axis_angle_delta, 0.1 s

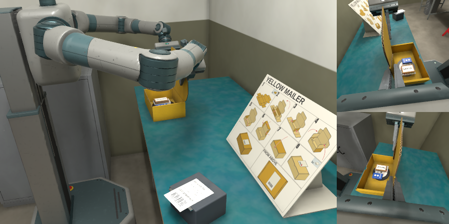R 573 -91 168, 0 71 -71, 100 0 0, 3. L 571 82 168, 0 -71 -71, -100 1 0, 9. Base. Camera 232 -1268 612, 20 88 -44, 97 -24 -5

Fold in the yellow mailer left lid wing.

right position: 0.0 0.1 0.0; rotation: 0.88 -0.47 -0.08 0.1; gripper: 0.0
left position: 0.2 -0.3 0.0; rotation: -0.83 -0.14 0.53 0.2; gripper: 0.2
base: 0.0 0.0 0.0
